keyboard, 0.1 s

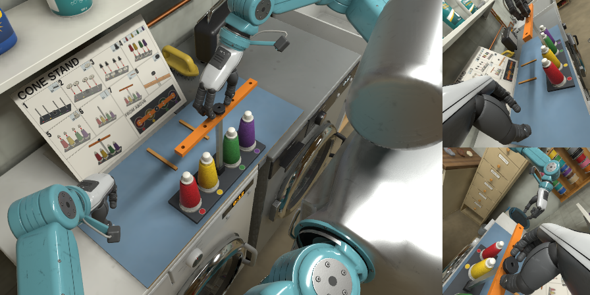R -7 579 558, 0 100 0, -70 0 -71, 36, tips 15 21 124, 21 73 125, 4 72 125. L -220 645 333, 0 100 0, -6 0 -100, 15, tips 15 -26 125, 15 -68 125, 6 -43 74. Base. Camera 859, 0 79 61, 100 0 0

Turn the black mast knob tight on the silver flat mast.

R> d1 w1 q12
